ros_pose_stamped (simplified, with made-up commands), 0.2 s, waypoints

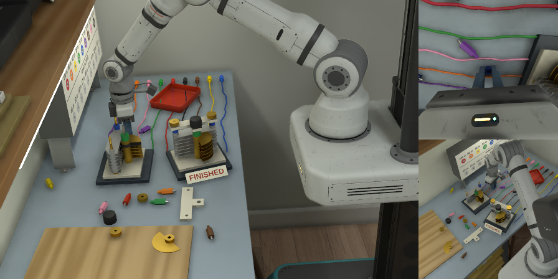R 631 -239 14, -1 0 -100, -14 99 0, 15. Base. Camera 374 1312 924, 1 -85 -52, -100 3 -6
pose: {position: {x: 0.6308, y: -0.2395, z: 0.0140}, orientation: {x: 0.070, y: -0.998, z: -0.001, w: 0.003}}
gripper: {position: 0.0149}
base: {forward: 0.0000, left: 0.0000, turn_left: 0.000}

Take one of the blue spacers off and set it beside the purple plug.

pose: {position: {x: 0.6308, y: -0.2395, z: 0.0138}, orientation: {x: 0.070, y: -0.998, z: -0.002, w: 0.003}}
gripper: {position: 0.0269}
base: {forward: 0.0005, left: 0.0000, turn_left: 0.000}
